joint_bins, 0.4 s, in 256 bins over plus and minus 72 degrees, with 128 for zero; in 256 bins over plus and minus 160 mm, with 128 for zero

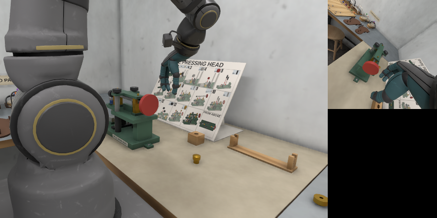R joints 8 -3 16 116 43 59 -88, 389 157 1017, 0 1 -100, 23 97 1, 39, tips 12 13 105, 17 65 105, 3 65 106. Torso joints 511. Base. Camera -16 -294 1117, 63 73 -25, 76 -64 3

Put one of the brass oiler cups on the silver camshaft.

137 144 118 134 131 120 100 125 128 128 128 128 128 128 128 128 128 128 128 128 128
